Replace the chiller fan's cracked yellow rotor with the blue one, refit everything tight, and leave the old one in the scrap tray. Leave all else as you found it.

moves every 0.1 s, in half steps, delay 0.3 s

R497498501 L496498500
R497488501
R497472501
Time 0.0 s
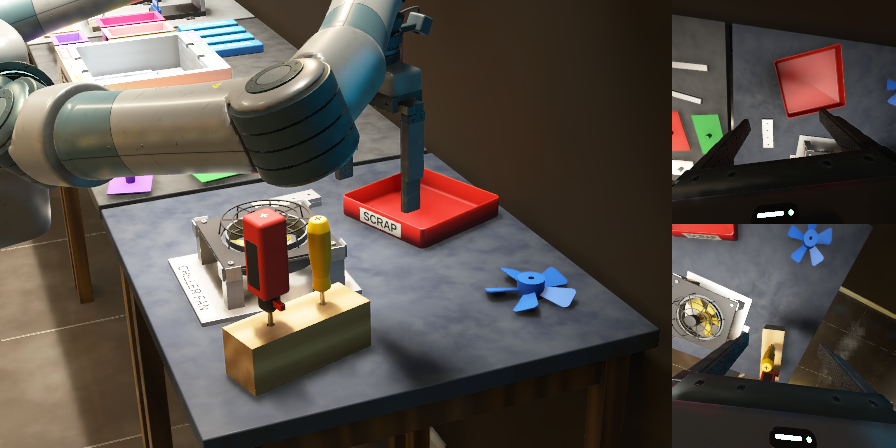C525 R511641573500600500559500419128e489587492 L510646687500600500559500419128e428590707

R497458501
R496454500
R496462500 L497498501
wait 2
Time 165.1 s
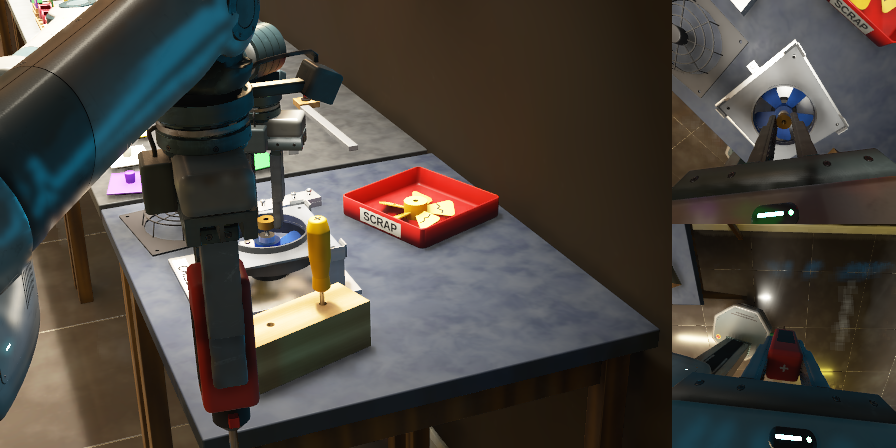C525 R479610423500600500523500403042e439565351 L470674622500600500599500488026e399611668

L498512499
L498510499
L497508501
hold
hold
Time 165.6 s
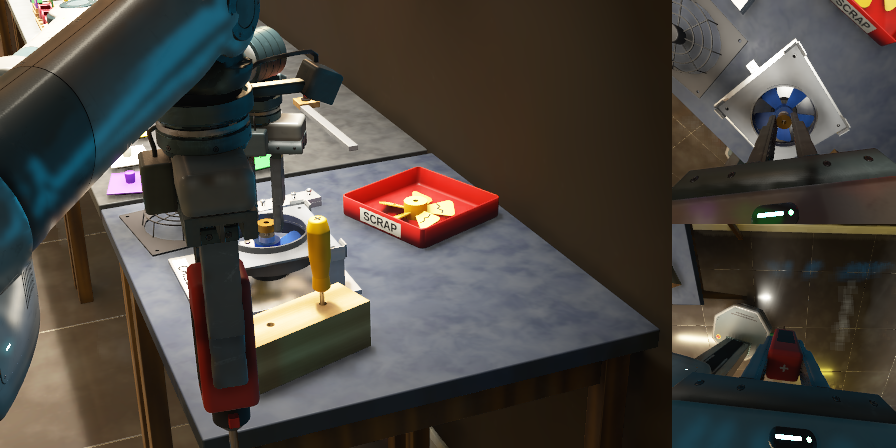C525 R479610423500600500523500403042e439565351 L470676622500600500599500488026e399611668

hold
L498498499
hold
hold
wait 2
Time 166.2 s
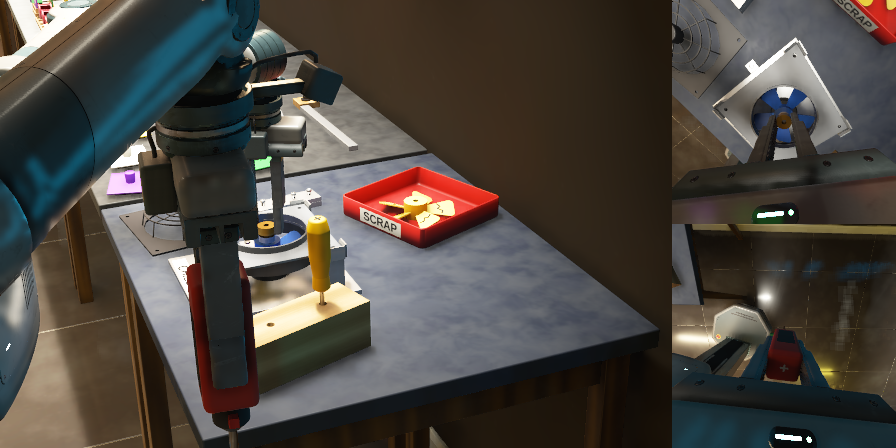C525 R479610422500600500523500403042e439565351 L470677622500600500599500488026e399611668

hold
L498498499500542500500
L498498499501586498500
L498498499501620498500
L498498499500628500500
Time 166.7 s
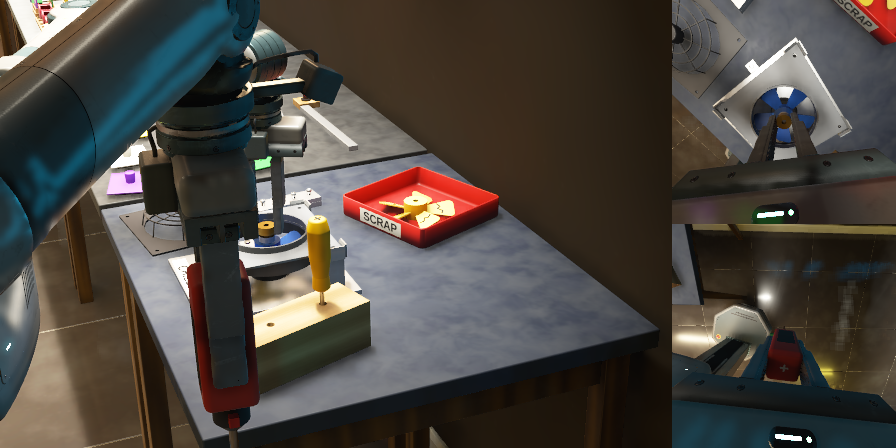C525 R479610423500600500523500403042e439565351 L470677622500600500599500487026e399611668

L498498499500630500500
L498498499500630500500
L498498499500632500500
L497498501500632500500
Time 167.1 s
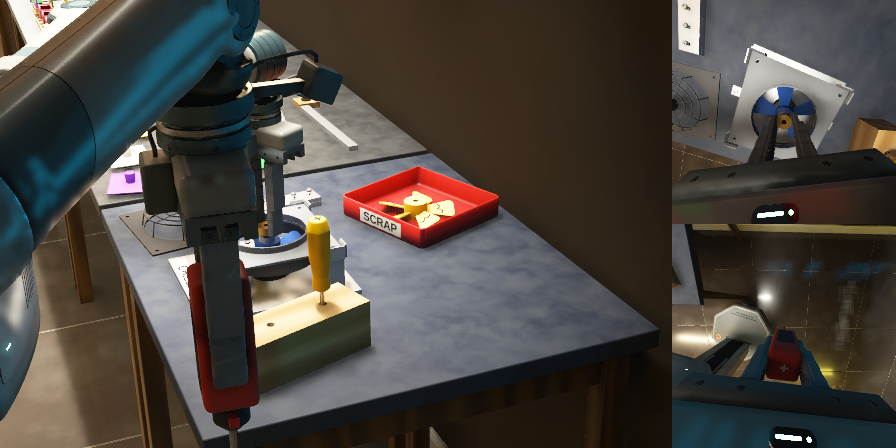C525 R479610423500600500523500403042e439565351 L470677622500600500571500429026e399611668

L497498501500632500500
L497498501500630500500
L497498501500630500500
L497498501500630500500
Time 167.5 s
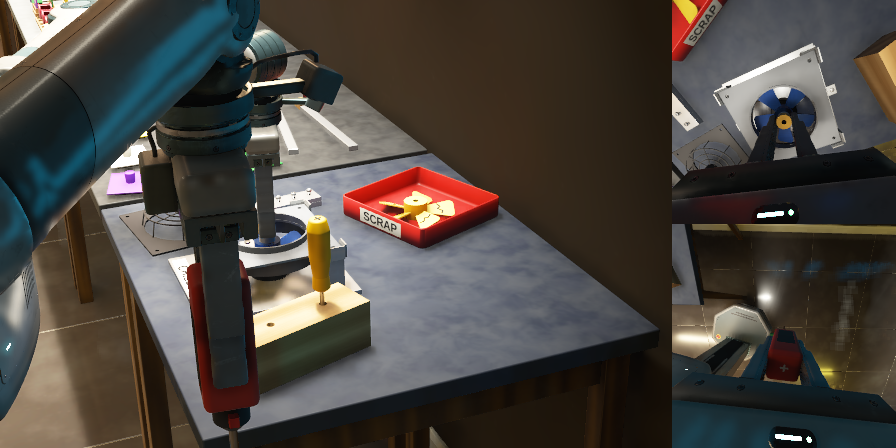C525 R479610423500600500523500403042e439565351 L470677622500600500502500400026e399611668

L497498501500632500500
L497498501500632500500
L499498502500632500500
L499498502500632500500
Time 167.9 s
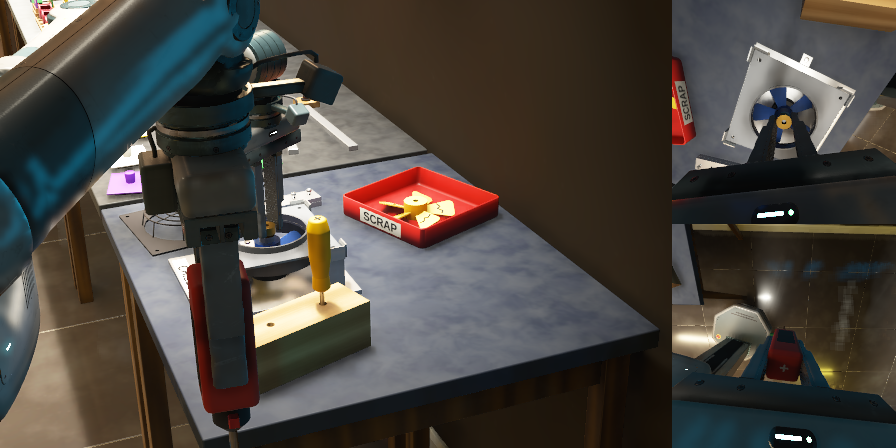C525 R479610422500600500523500403042e439565351 L470677622500600500432500426026e399611668

L499498502500632500500
L499498502500632500500
L499498502500630500500
L499498502500630500500
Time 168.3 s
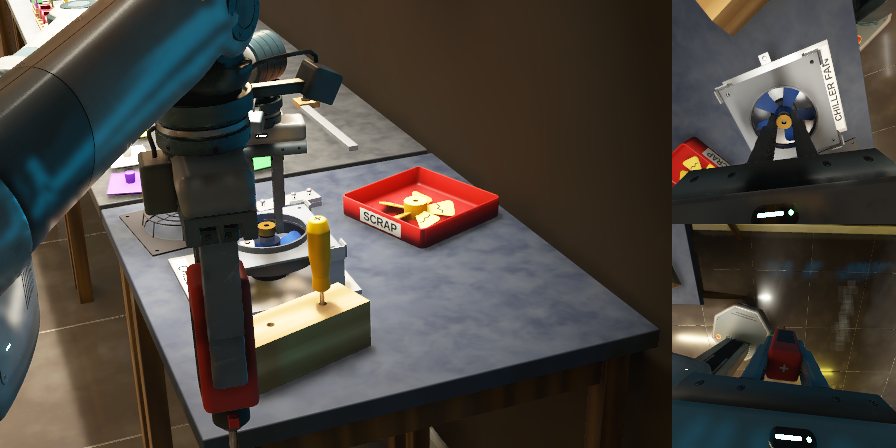C525 R479610422500600500523500403042e439565351 L470677622500600500400500495026e399611668

L499498502501632498500
L499498502501632498500
L499498502501632498500
L499498502500632500500
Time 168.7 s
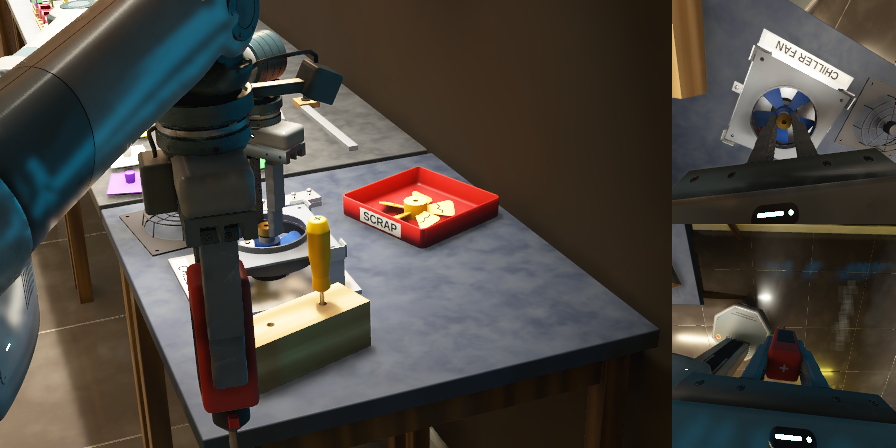C525 R479610422500600500523500403042e439565351 L470677622500600500424500565026e399611668

L500498500500632500500
L500498500501624498500
L500498500501588498500
hold
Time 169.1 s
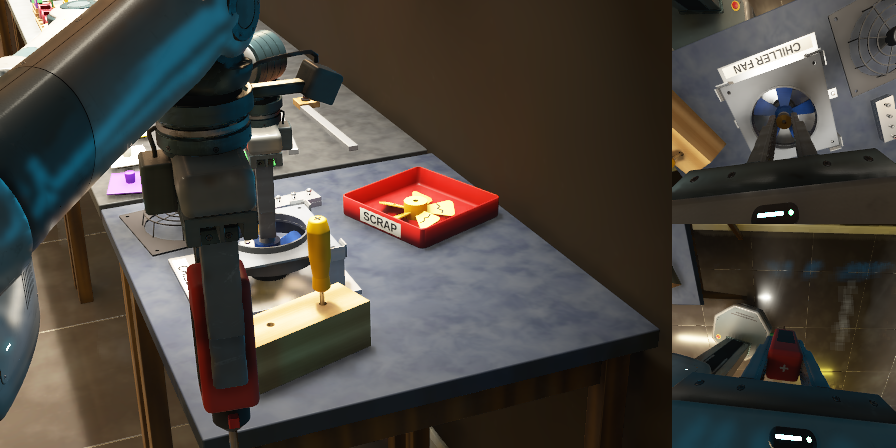C525 R479610422500600500523500403042e439565351 L470677622500600500491500600026e399611668

L500498500500516500500
hold
hold
hold
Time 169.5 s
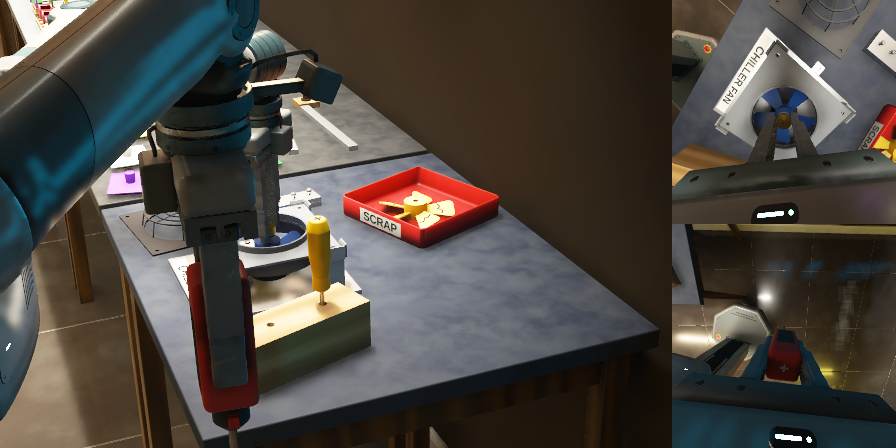C525 R479610423500600500523500403042e439565351 L470677622500600500538500593026e399611668

L500498500501500498510
hold
hold
hold
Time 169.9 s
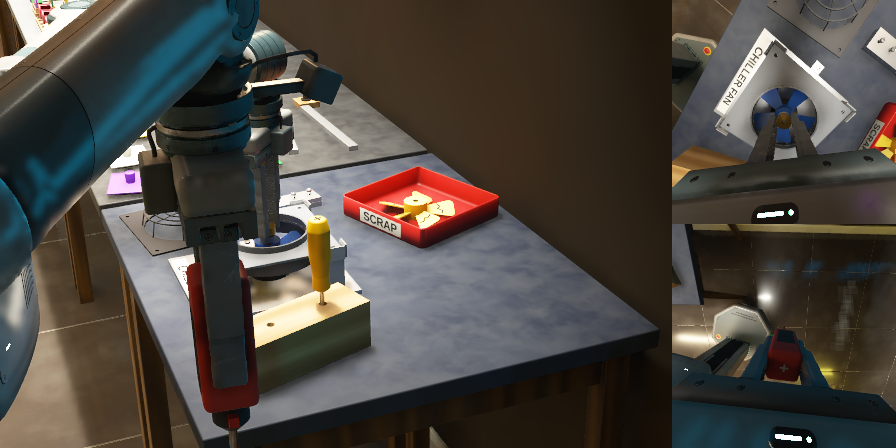C525 R479610423500600500523500403042e439565351 L470677622500600500539500592029e399611668

L496498500500476500500
L498498499500434500500
L498498499500394500500
L498500499500372500500
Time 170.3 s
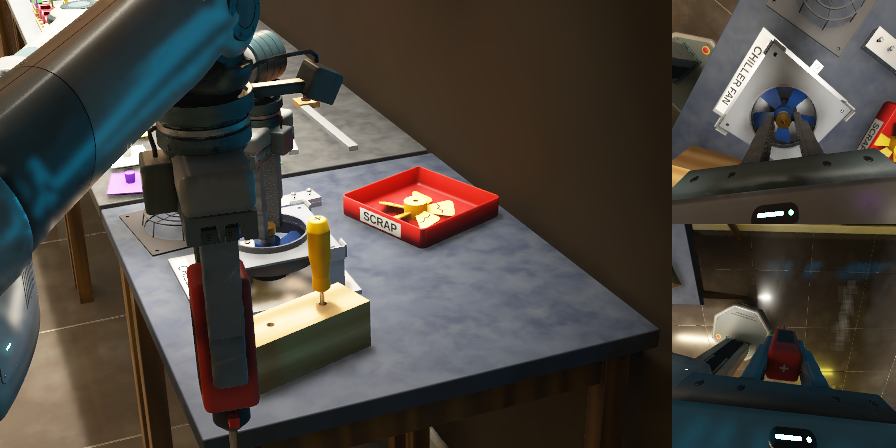C525 R479610422500600500523500403042e439565351 L470677622500600500539500592036e399611668

L498498499498366499500
L498498499498364499500
L497498501500364500500
L497498501500364500500
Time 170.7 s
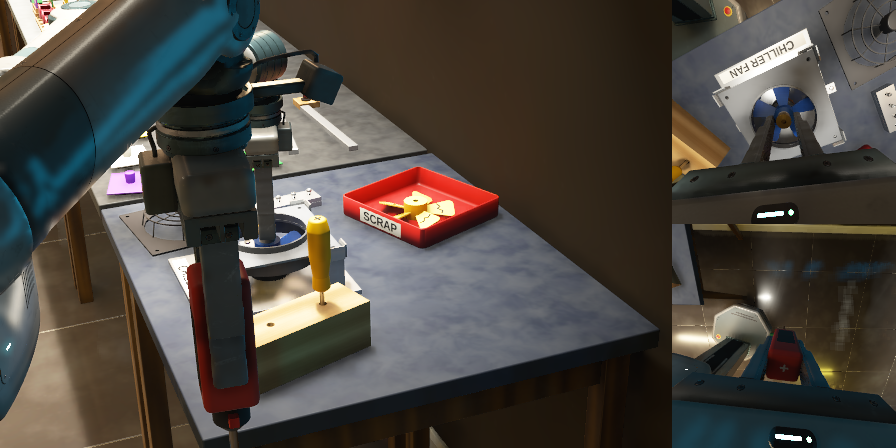C525 R479610423500600500523500403042e439565351 L470677622500600500481500598036e399611668

L498498499500364500500
L498498499500364500500
L498498499500364500500
L498498499500364500500
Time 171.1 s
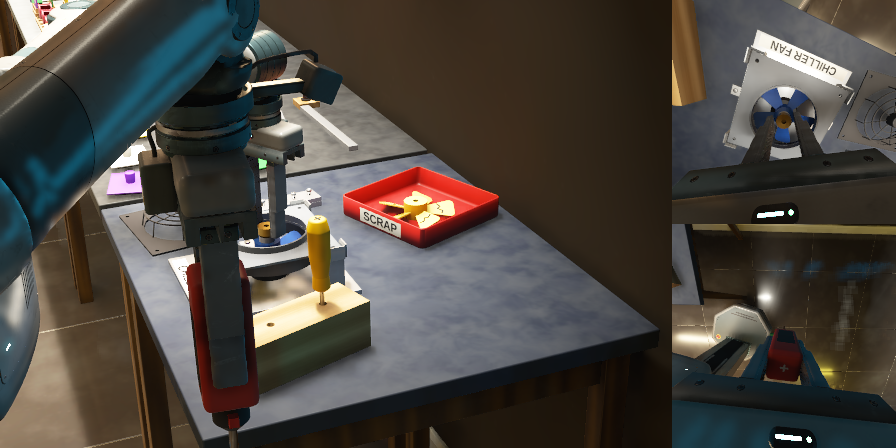C525 R479610423500600500523500403042e439565351 L470677622500600500417500556036e399611668

L498498499500364500500
L498498499500364500500
L497498501500364500500
L497500501500364500500
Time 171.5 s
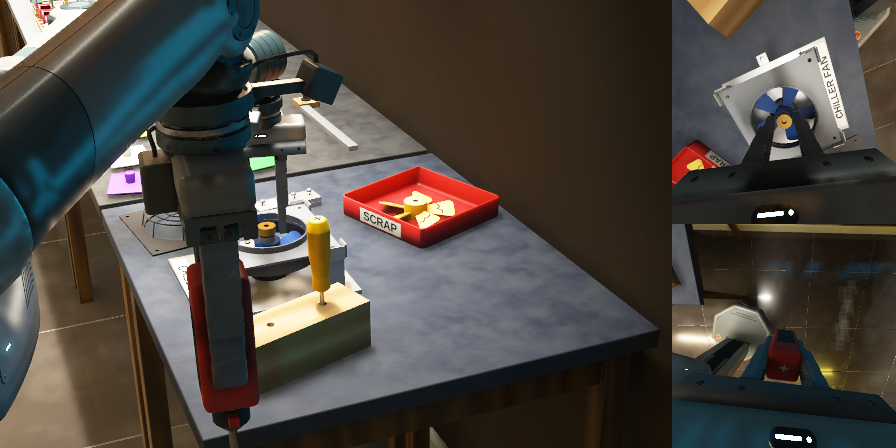C525 R479610423500600500523500403042e439565351 L470677622500600500402500480036e399611668

L497500501500364500500
L498498499500364500500
L498498499500364500500
L498498499498364499500
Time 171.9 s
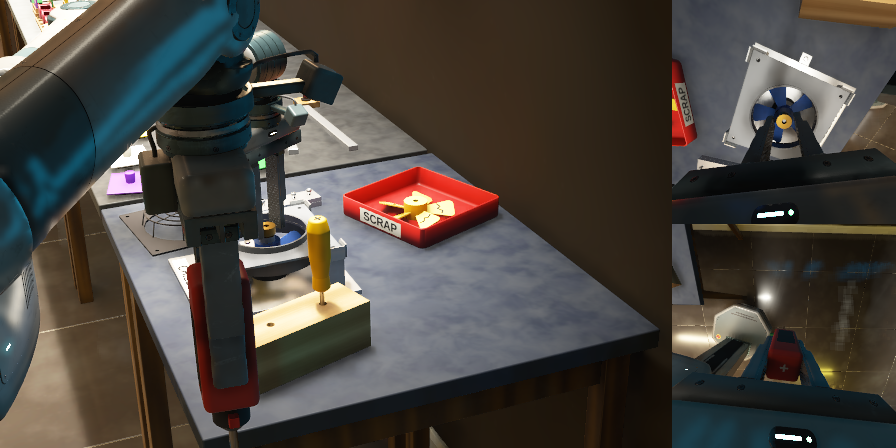C525 R479610423500600500523500403042e439565351 L470677622500600500446500416036e399611668

L498498499498364499500
L498498499500364500500
L498498499500364500500
L498498499500364500500
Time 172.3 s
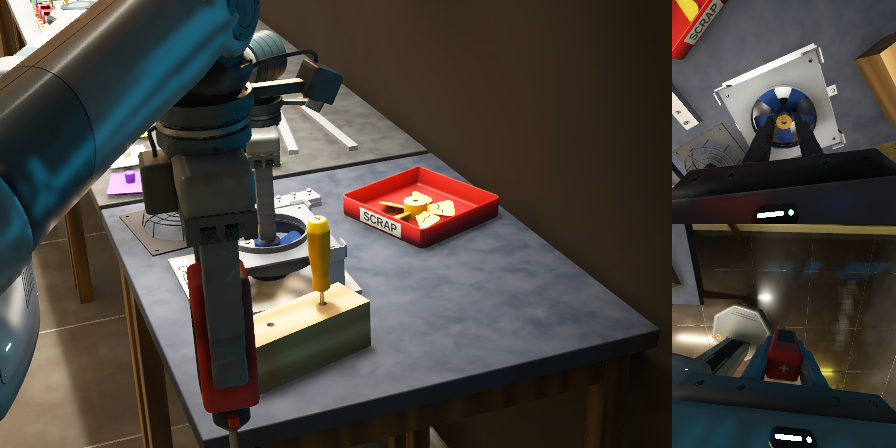C525 R479610422500600500523500403042e439565351 L470677622500600500522500403036e399612668

L498498499500364500500
L498498499500364500500
L498498499500388500500
L498498499500430500500
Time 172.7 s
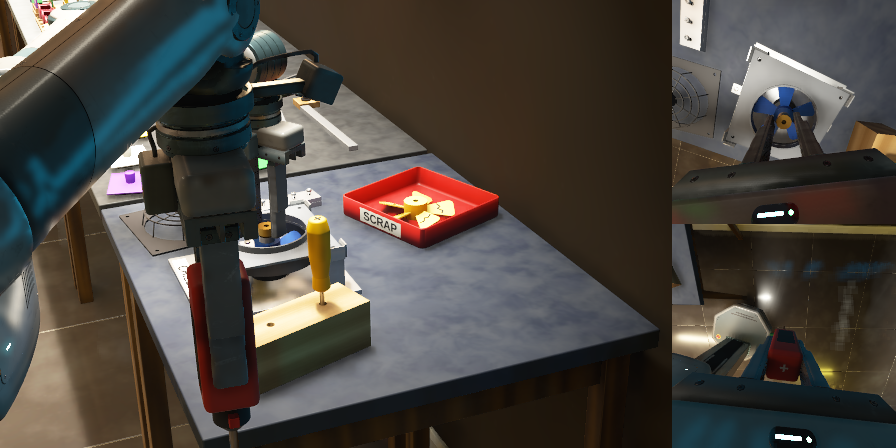C525 R479610423500600500523500403042e439565351 L470677622500600500585500448036e399612668

hold
hold
L497498501501498498464
hold
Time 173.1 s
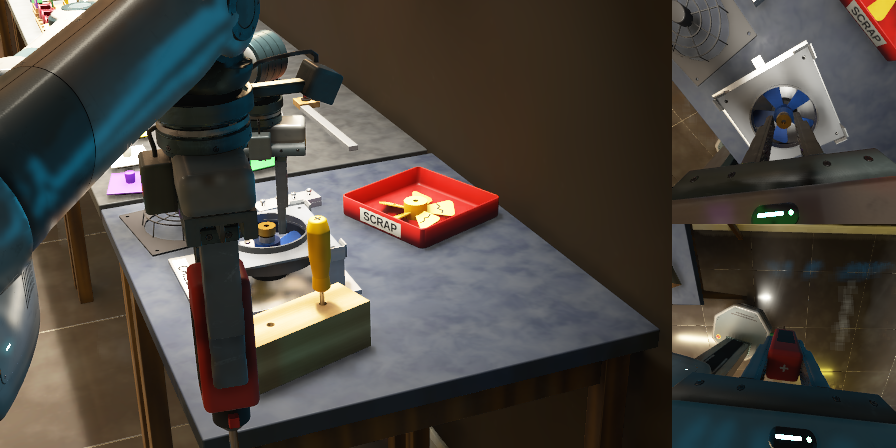C525 R479610423500600500523500403042e439565351 L470677622500600500600500504036e399612668

hold
hold
hold
hold
L500498500500546500500
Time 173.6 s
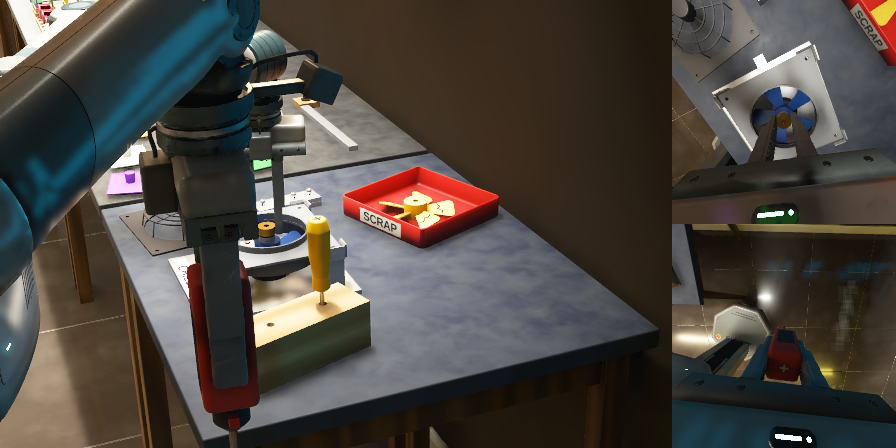C525 R479610422500600500523500403042e439565351 L470677622500600500600500506026e399612668

L500500500500590500500
L500500500500624500500
L500498500500632500500
L499500502500634500500
L499500502500636500500
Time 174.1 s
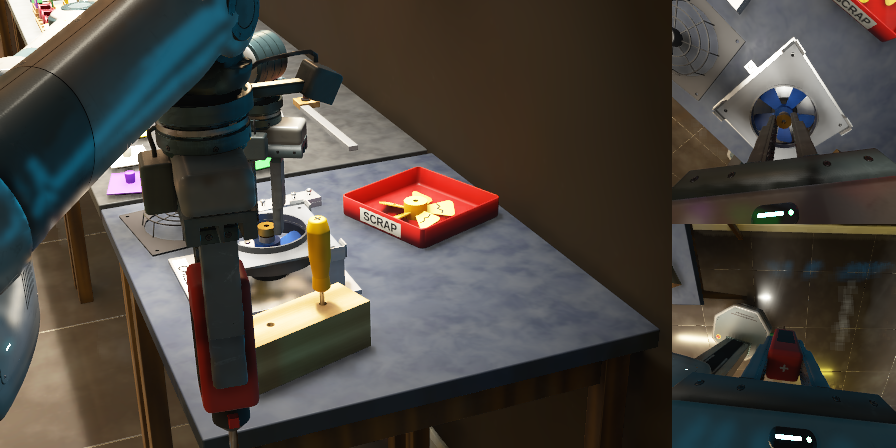C525 R479610422500600500523500403042e439565351 L470677622500600500597500476026e399612668

L499500502500636500500
L500500500500636500500
L500498500500636500500
L500498500500636500500
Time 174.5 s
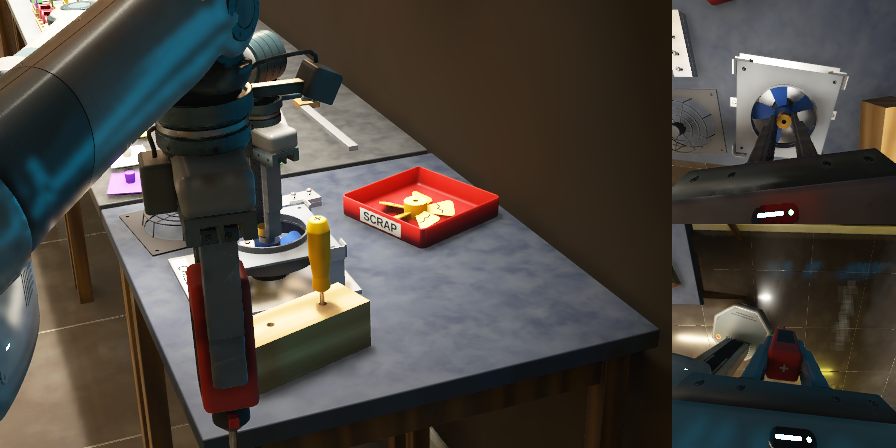C525 R479610422500600500523500403042e439565351 L470677622500600500552500414026e399612668

L500498500500638500500
L500498500500638500500
L500498500500636500500
L498498499500636500500
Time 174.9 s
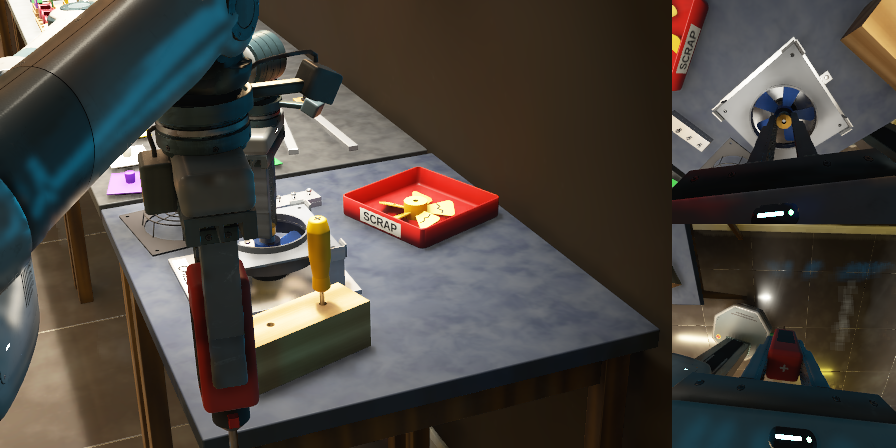C525 R479610423500600500523500403042e439565351 L470677622500600500475500403026e399612668

L498498499500636500500
L498498499500636500500
L498498499500636500500
L498498499500636500500
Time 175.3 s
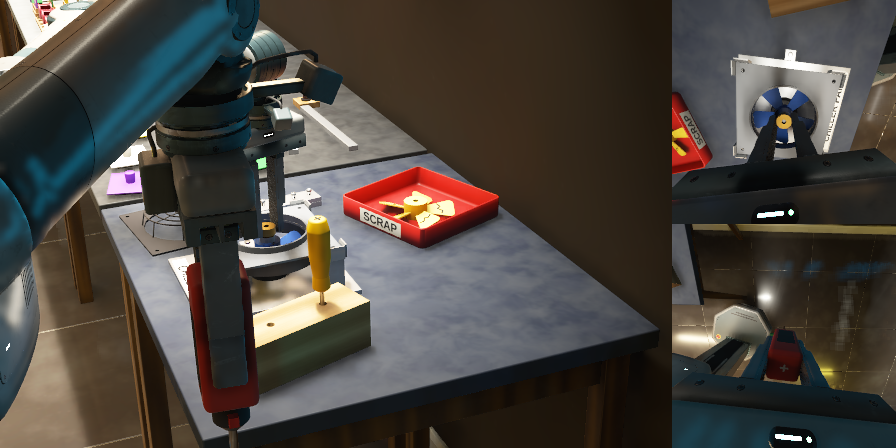C525 R479610423500600500523500403042e439565351 L470677622500600500413500450026e399612668

L498498499500636500500
L498498499500636500500
L498498499501636498500
L498498499501638498500
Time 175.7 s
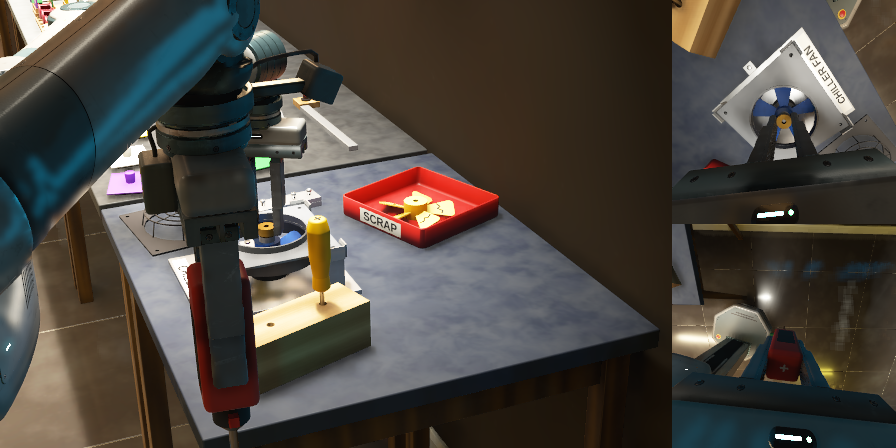C525 R479610423500600500523500403042e439565351 L470677622500600500404500527026e399612668

L498498499501638498500
L498498499500636500500
L498498499500636500500
L498498499500628500500
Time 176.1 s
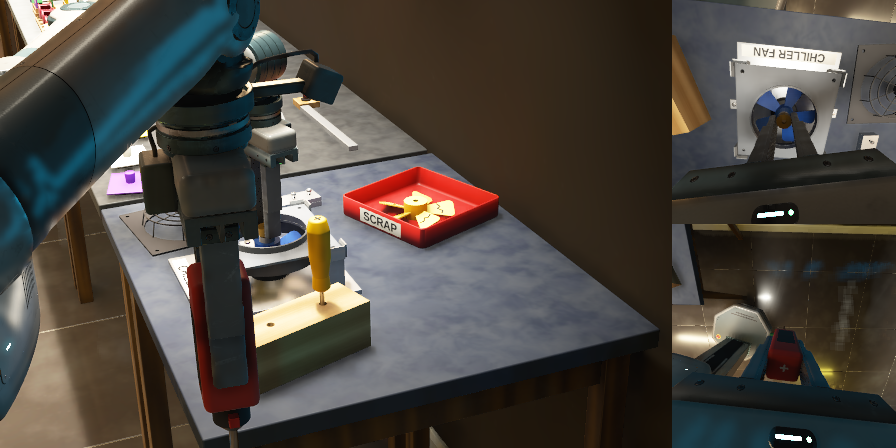C525 R479610423500600500523500403042e439565351 L470677622500600500452500588026e399612668

L498498499501592498500
L498498499501550498500
hold
hold
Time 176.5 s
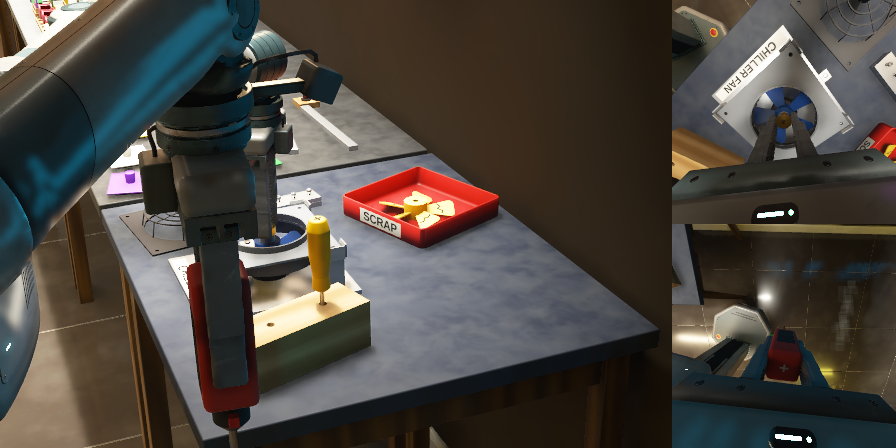C525 R479610423500600500523500403042e439565351 L470677622500600500527500596026e399612668

hold
hold
L498498499500500500510
hold
hold
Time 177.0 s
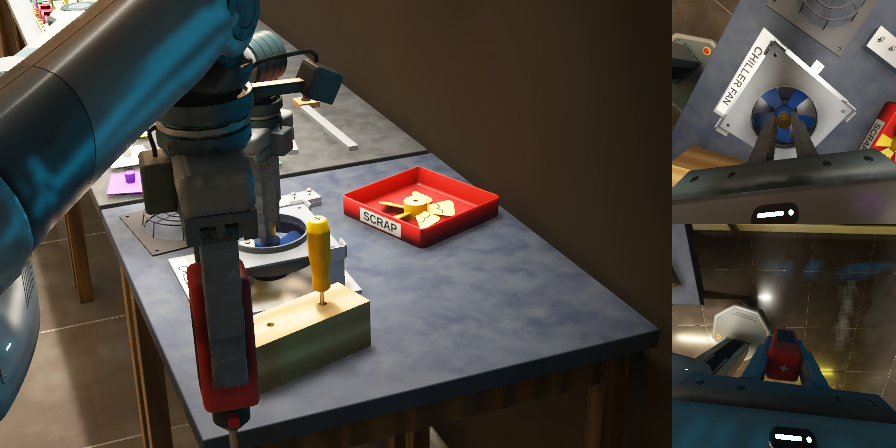C525 R479610423500600500523500403042e439565351 L470677622500600500540500592026e399612668

L499498502
L499498502501476498500
L499498502501434498500
L498498499500394500500
L498498499500374500500
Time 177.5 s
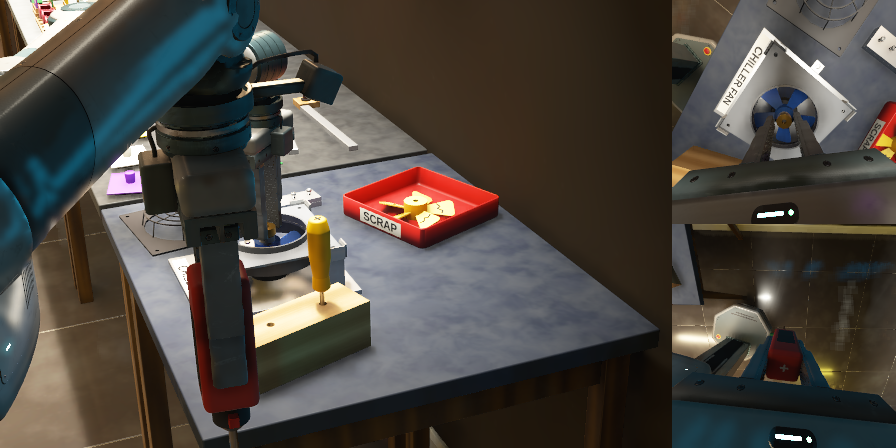C525 R479610422500600500523500403042e439565351 L470677622500600500540500592036e399612668

L498500499500366500500
L498500499500364500500
L498500499500364500500
L498498499500364500500
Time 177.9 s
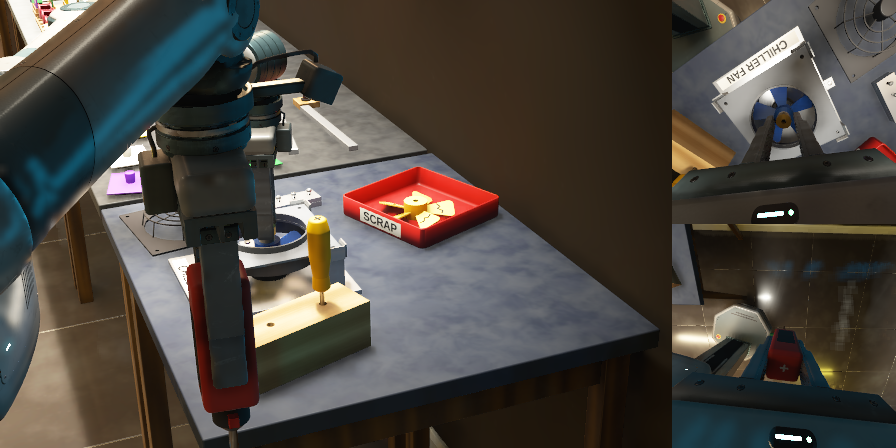C525 R479610422500600500523500403042e439565351 L470677622500600500492500600036e399612668

L497498501500364500500
L497498501500364500500
L497498501500364500500
L498498499500364500500
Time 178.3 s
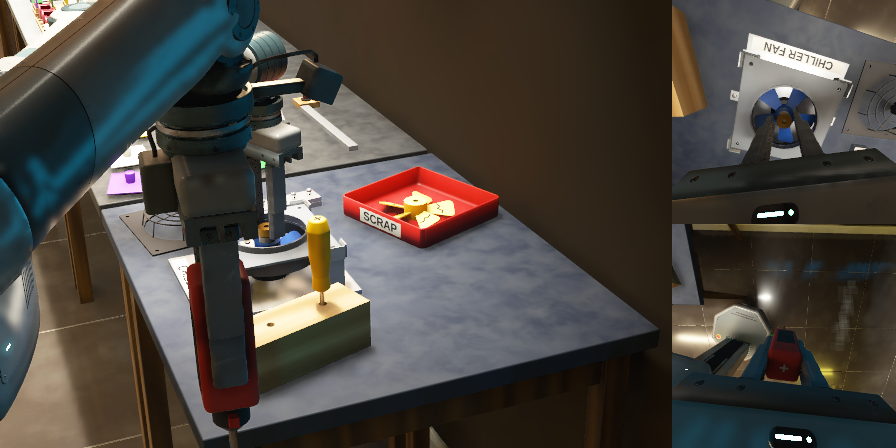C525 R479610423500600500523500403042e439565351 L470677622500600500423500564036e399612668

L498498499500364500500
L498498499500364500500
L498498499500364500500
L498498499500364500500
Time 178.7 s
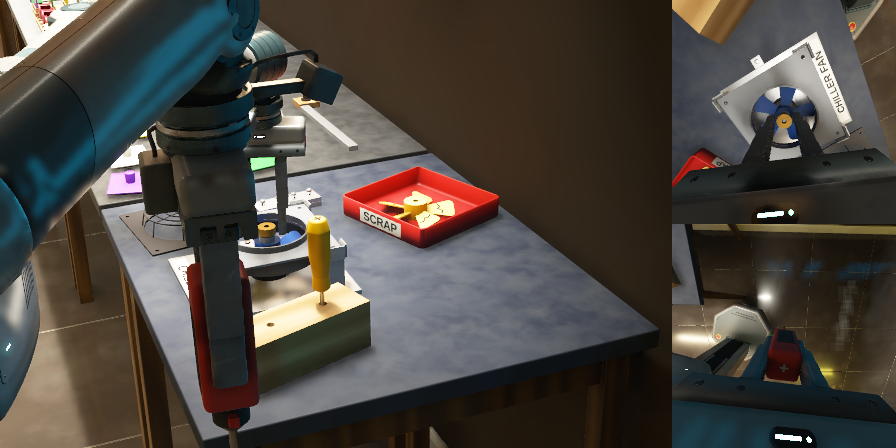C525 R479610423500600500523500403042e439565351 L470677622500600500400500490036e399612668

L498498499500364500500
L498498499500364500500
L498498499500364500500
L498498499500364500500
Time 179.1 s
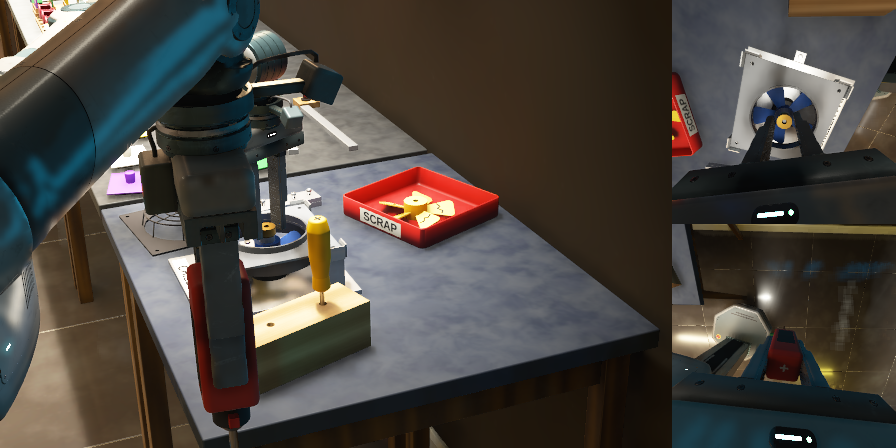C525 R479610423500600500523500403042e439565351 L470677622500600500437500422036e399612668

L497498501500364500500
L497498501500364500500
L497498501500364500500
L498498499500364500500
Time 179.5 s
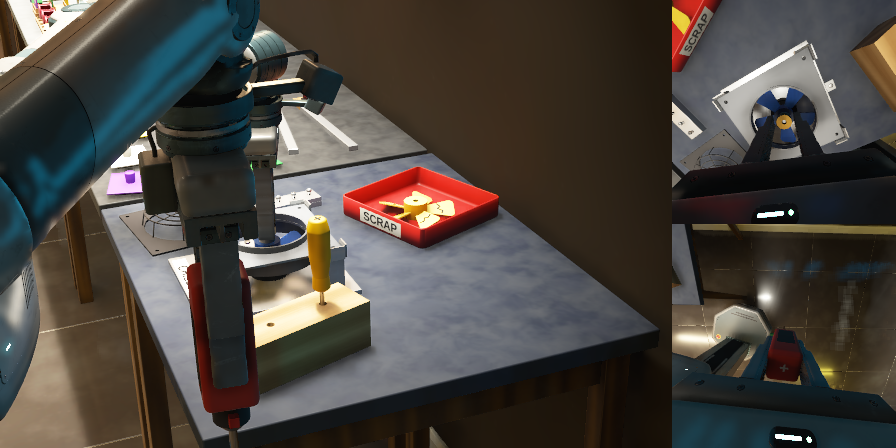C525 R479610423500600500523500403042e439565351 L470677622500600500512500401036e399612668

L498498499500364500500
L498500499501364498500
L498500499501388498500
L498498499499430497500
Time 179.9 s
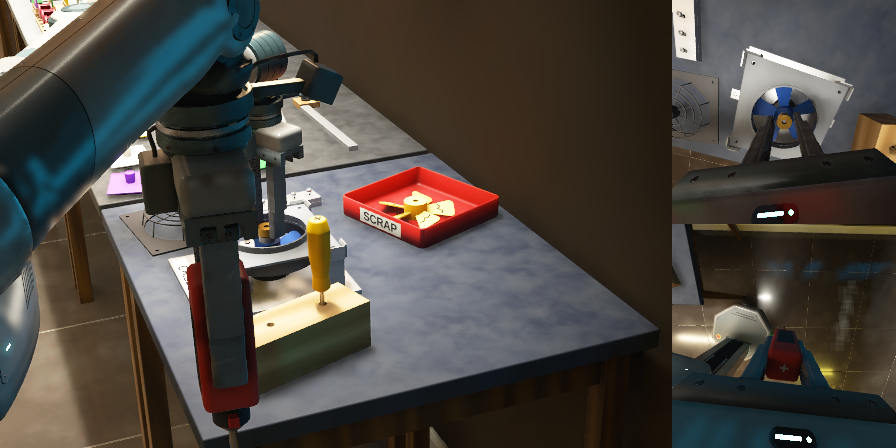C525 R479610423500600500523500403042e439565351 L470677622500600500579500439036e399612668

L498498499498470499500
hold
L498498499500500500464
hold
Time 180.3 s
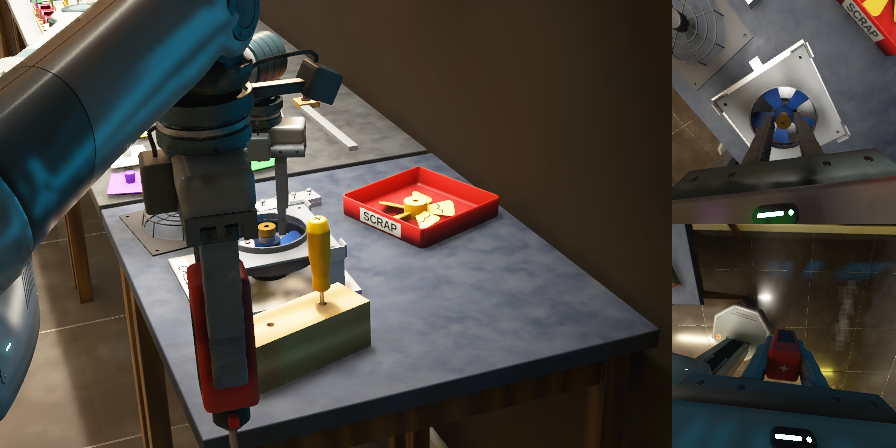C525 R479610423500600500523500403042e439565351 L470677622500600500600500501036e399612668

hold
L498498499500500500500
hold
hold
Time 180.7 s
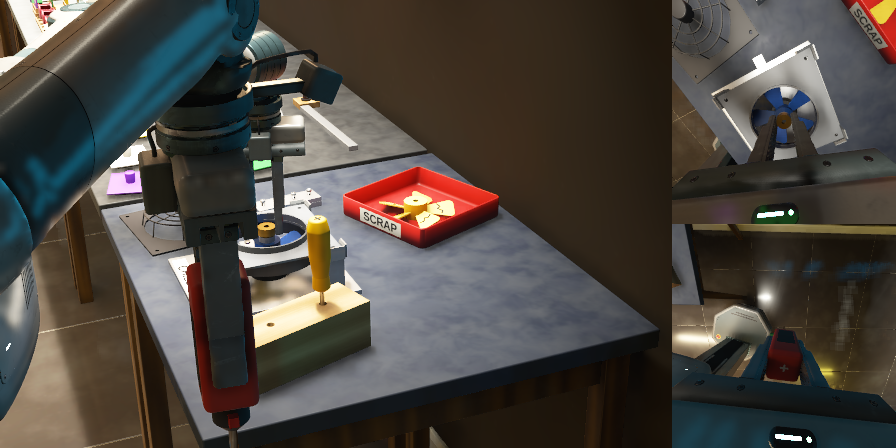C525 R479610423500600500523500403042e439565351 L470677622500600500600500504027e399612668

L498498499500544500500
L498498499500588500500
L498498499500622500500
L498498499500632500500
L498498499500636500500
L498498499500636500500
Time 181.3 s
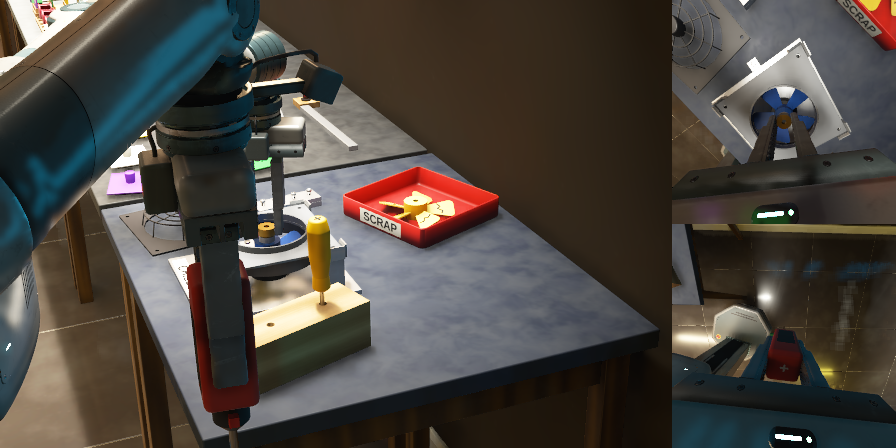C525 R479610423500600500523500403042e439565351 L470677622500600500599500484027e399612668

L498498499501636498500
L498498499501636498500
L498498499501636498500
L498498499500636500500
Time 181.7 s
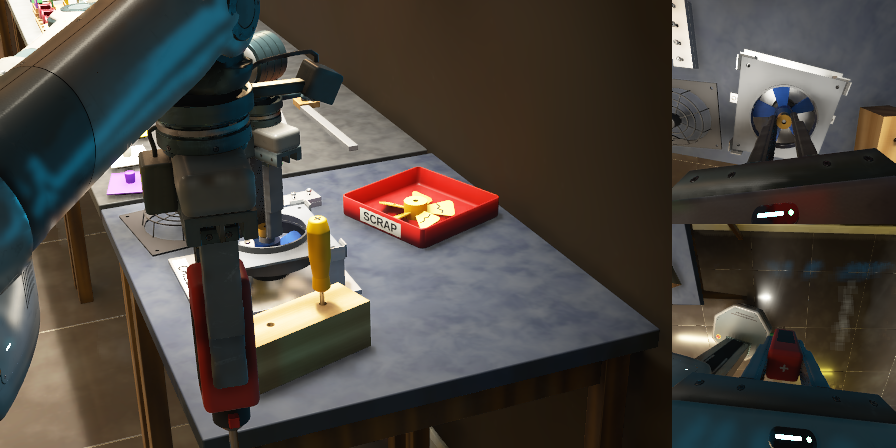C525 R479610423500600500523500403042e439565351 L470677622500600500559500419027e399612668

L498498499500636500500
L498498499500636500500
L498498499500636500500
L497498501500636500500
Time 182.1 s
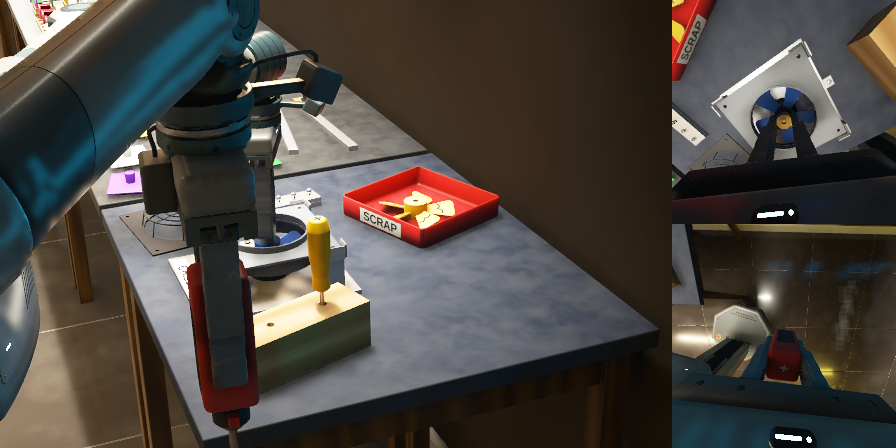C525 R479610423500600500523500403042e439565351 L470677622500600500484500401026e399612668

L497498501500636500500
L497498501500636500500
L499498502501636498500
L500498500501636498500
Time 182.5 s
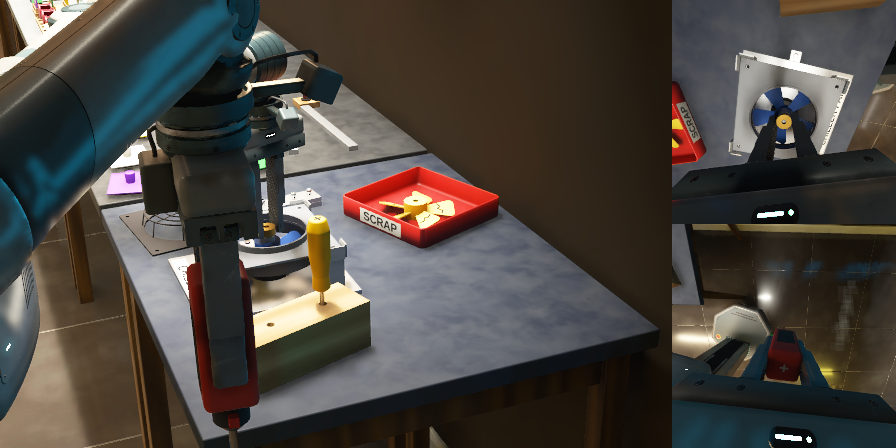C525 R479610423500600500523500403042e439565351 L470677622500600500418500442026e399612668

L500498500501636498500
L500498500500636500500
L500498500500636500500
L500498500501636498500
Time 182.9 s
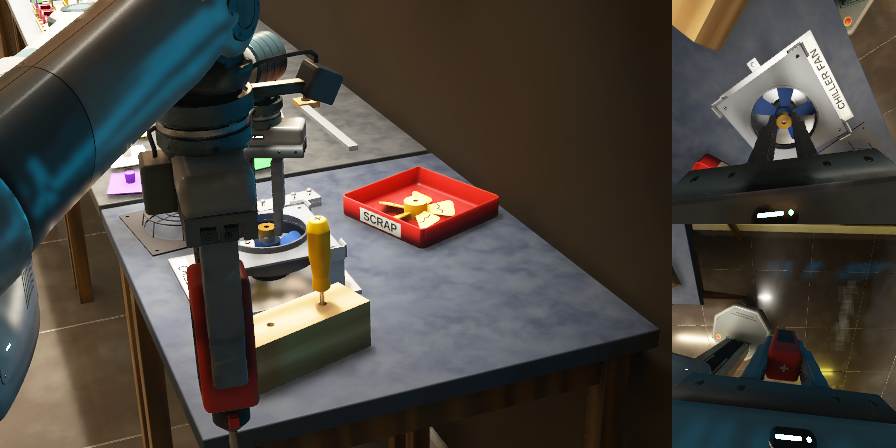C525 R479610422500600500523500403042e439565351 L470677622500600500402500518026e399612668

L500498500501636498500
L500498500501636498500
L500498500500636500500
L500498500500628500500
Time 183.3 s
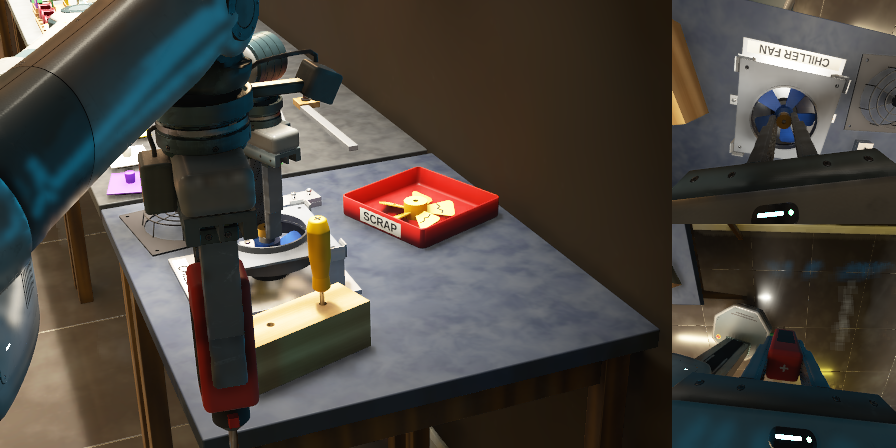C525 R479610423500600500523500403042e439565351 L470677622500600500444500583026e399613668

L500498500501592498500
hold
hold
hold
